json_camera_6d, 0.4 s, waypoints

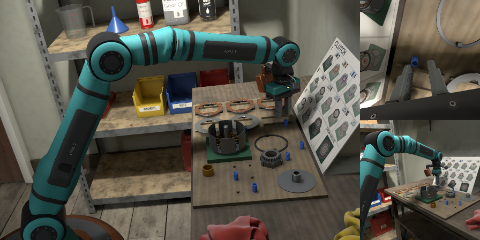R 354 -22 1457, 12 87 47, -87 32 -37, 26. Camera 793, -13 -87 -48
{"arm": {"position": [0.354, -0.022, 1.457], "rotation": [0.474, 0.369, -0.800, -0.872, 0.322, -0.368], "gripper": 0.026}}

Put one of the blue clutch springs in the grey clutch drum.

{"arm": {"position": [0.364, -0.023, 1.460], "rotation": [0.474, 0.368, -0.800, -0.871, 0.328, -0.365], "gripper": 0.026}}
